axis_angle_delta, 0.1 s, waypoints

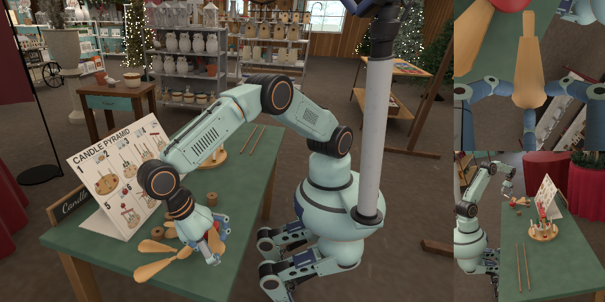R 332 392 103, -48 -6 -87, -85 27 45, 44, tips 0 -31 133, 27 15 133, -24 14 133. Base. Camera 292 836 624, 4 -88 -47, -100 -6 2

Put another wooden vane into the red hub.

position: -3.9 0.2 -0.8; rotation: 0.00 0.25 0.97 15.8; gripper: 2.9; thumb: 0.0 2.3 -1.5; index: -2.6 -2.3 -2.3; middle: 1.7 -1.1 -1.2
base: 0.0 0.1 0.0
